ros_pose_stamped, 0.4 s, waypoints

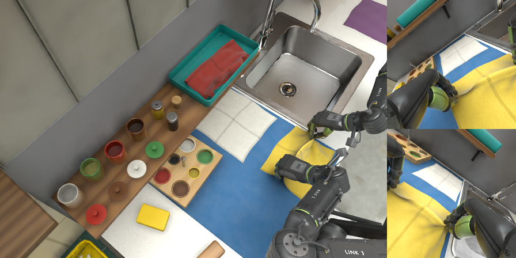R 386 -91 58, 9 10 -99, 100 -1 9, 0, tips 14 38 124, 25 45 124, 5 49 126, -12 47 121, -28 49 109. L 399 92 58, 9 -9 -99, -100 1 -9, 0, tips 15 -34 124, 21 -48 125, 5 -47 125, -12 -47 122, -28 -49 109. Base. Camera 428 584 1038, 29 -38 -88, -79 -61 0
right_pose: {position: {x: 0.3861, y: -0.0913, z: 0.0581}, orientation: {x: -0.708, y: -0.703, z: -0.067, w: 0.006}}
right_gripper: {position: 0.0000}
right_thumb: {thumb_x: 0.0139, thumb_y: 0.0380, thumb_z: 0.1241}
right_index: {index_x: 0.0253, index_y: 0.0454, index_z: 0.1241}
right_middle: {middle_x: 0.0053, middle_y: 0.0486, middle_z: 0.1259}
right_ring: {ring_x: -0.0125, ring_y: 0.0467, ring_z: 0.1212}
right_little: {little_x: -0.0279, little_y: 0.0491, little_z: 0.1094}
left_pose: {position: {x: 0.3989, y: 0.0922, z: 0.0579}, orientation: {x: 0.701, y: -0.711, z: 0.064, w: 0.000}}
left_gripper: {position: 0.0000}
left_thumb: {thumb_x: 0.0153, thumb_y: -0.0339, thumb_z: 0.1244}
left_index: {index_x: 0.0215, index_y: -0.0475, index_z: 0.1247}
left_middle: {middle_x: 0.0045, middle_y: -0.0471, middle_z: 0.1247}
left_ring: {ring_x: -0.0125, ring_y: -0.0466, ring_z: 0.1220}
left_little: {little_x: -0.0277, little_y: -0.0489, little_z: 0.1093}
base: {forward: 0.0000, left: 0.0000, turn_left: 0.000}

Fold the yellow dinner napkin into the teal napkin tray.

right_pose: {position: {x: 0.3887, y: -0.0913, z: 0.0571}, orientation: {x: -0.708, y: -0.703, z: -0.068, w: 0.006}}
right_thumb: {thumb_x: 0.0176, thumb_y: 0.0636, thumb_z: 0.1130}
right_index: {index_x: 0.0190, index_y: 0.0350, index_z: 0.1188}
right_middle: {middle_x: 0.0048, middle_y: 0.0400, middle_z: 0.1212}
right_ring: {ring_x: -0.0125, ring_y: 0.0466, ring_z: 0.1212}
right_little: {little_x: -0.0278, little_y: 0.0496, little_z: 0.1094}
left_pose: {position: {x: 0.3991, y: 0.0924, z: 0.0575}, orientation: {x: 0.701, y: -0.711, z: 0.064, w: 0.000}}
left_thumb: {thumb_x: 0.0183, thumb_y: -0.0607, thumb_z: 0.1134}
left_index: {index_x: 0.0191, index_y: -0.0334, index_z: 0.1177}
left_middle: {middle_x: 0.0048, middle_y: -0.0411, middle_z: 0.1216}
left_ring: {ring_x: -0.0125, ring_y: -0.0465, ring_z: 0.1220}
left_little: {little_x: -0.0277, little_y: -0.0494, little_z: 0.1093}
base: {forward: -0.0001, left: 0.0000, turn_left: 0.000}
